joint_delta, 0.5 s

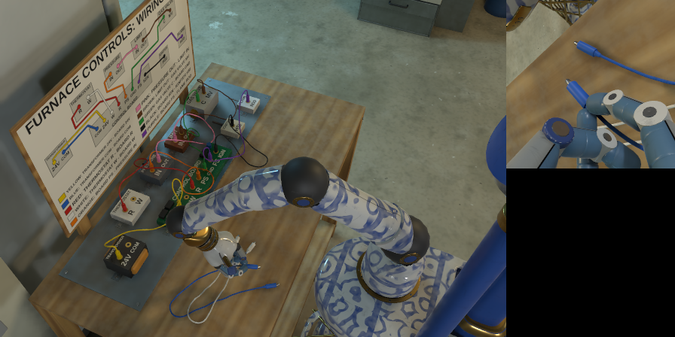R joints -29 42 -10 93 3 79 -7, 407 124 918, -50 -24 -83, 76 34 -55, 13, tips 0 29 102, 8 0 143, -7 0 143. Torso joints 537. Base. Camera 138 685 2071, 26 -58 -77, -91 -41 1

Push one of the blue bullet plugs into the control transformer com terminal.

R500500500500500500500501t500500499i486497491m515497491
